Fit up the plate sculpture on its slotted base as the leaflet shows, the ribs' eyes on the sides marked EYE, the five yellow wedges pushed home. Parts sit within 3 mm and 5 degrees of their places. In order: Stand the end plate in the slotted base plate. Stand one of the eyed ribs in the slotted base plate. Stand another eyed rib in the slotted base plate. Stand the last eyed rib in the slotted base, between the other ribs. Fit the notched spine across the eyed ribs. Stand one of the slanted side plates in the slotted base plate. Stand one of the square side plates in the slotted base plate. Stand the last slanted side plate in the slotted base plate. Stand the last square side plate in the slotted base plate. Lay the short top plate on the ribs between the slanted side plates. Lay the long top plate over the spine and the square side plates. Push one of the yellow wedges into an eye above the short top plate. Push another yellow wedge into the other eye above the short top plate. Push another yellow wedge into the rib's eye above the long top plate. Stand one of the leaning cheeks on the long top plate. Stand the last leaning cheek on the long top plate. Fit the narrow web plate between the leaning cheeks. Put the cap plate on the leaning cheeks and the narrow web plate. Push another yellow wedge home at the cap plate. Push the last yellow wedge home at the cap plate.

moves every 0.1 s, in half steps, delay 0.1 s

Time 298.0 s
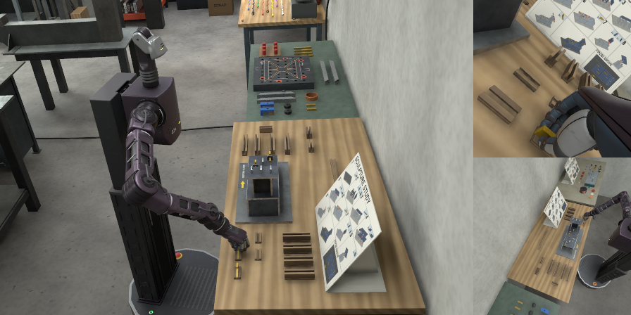C534 R478807559499600500600501494005t513529605i520546606m505547606r492534555l482533550e409720540

Rt501509497i498494498m500496498
Rt503527487i496487494m499489493r500500498l500500498
Rt506540474i494480489m498482488
Rt507542469i494477486m498480486r500500497l501500498
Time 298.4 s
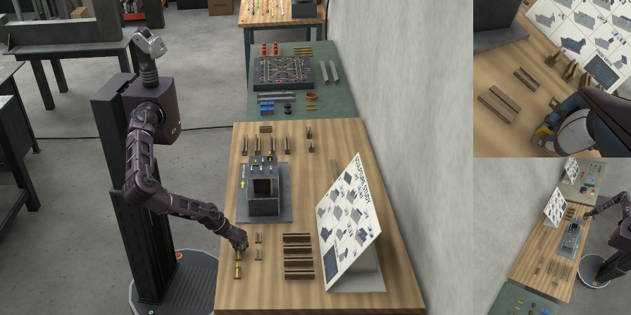C534 R478807559499600500600501494000t513532604i520544606m505545605r492534554l482533549e409720540

Rt507541471l501501498
Rr500500498
Ri494476486r500500498l500500498
Rl501498499
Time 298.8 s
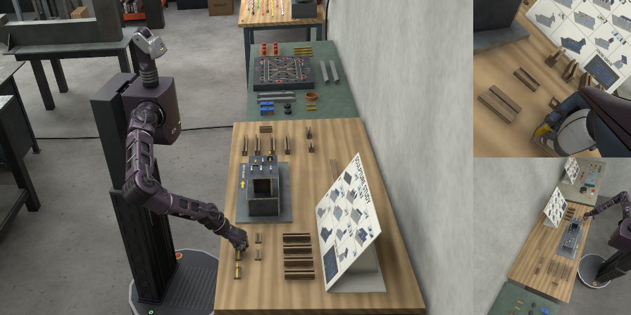C534 R478807559499600500600501494000t512533604i520544606m505545605r492534551l483533546e409720540

hold
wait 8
R501482502
R499464504500498500500
R500442513499488498500
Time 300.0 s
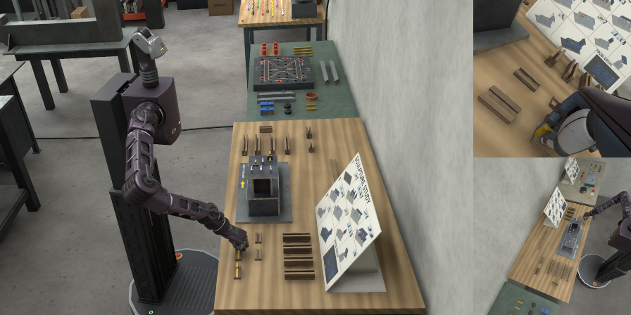C534 R479805559499600500600501494000t512533604i520544606m505545605r492534551l483532546e408718540

R500426523499476498500
R500410536501462497500
R500400547501452496500
R500402553501446496500
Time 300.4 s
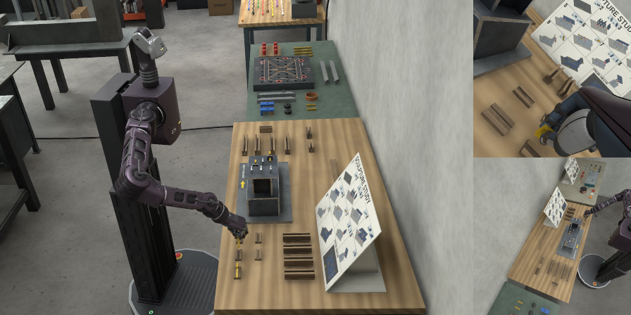C534 R479787565502600500598498518000t512533604i520544606m505545605r492534551l483532546e402710539

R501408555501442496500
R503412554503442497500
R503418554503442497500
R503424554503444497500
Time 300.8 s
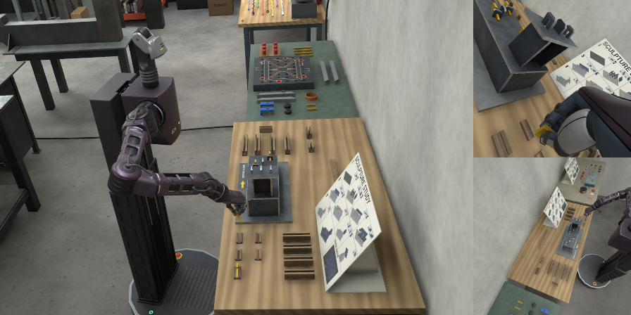C534 R479770576504600502584495554000t512533604i520544606m505545605r492534551l483532546e400706539

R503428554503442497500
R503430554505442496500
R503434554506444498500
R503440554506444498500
